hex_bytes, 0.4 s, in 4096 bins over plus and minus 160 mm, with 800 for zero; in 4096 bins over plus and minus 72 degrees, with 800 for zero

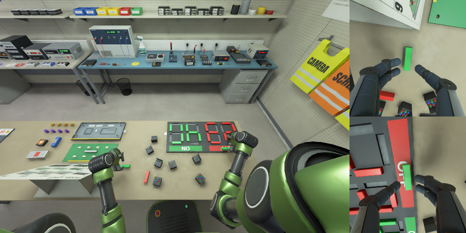R 386 779 379, 0 100 0, 0 0 -100, 30, tips 0 -24 145, 12 23 147, -12 23 146. L -345 776 257, 0 100 0, -4 0 100, 29, tips 0 24 145, 12 -23 146, -12 -23 146. Base. Camera 1626, 0 76 65, 100 0 0

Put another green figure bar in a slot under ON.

80280C8EE7FA7FD7FFD9D80082B7FE8007CA7FE8007CB800800800800800800800C49800800800800800800800800800800800800
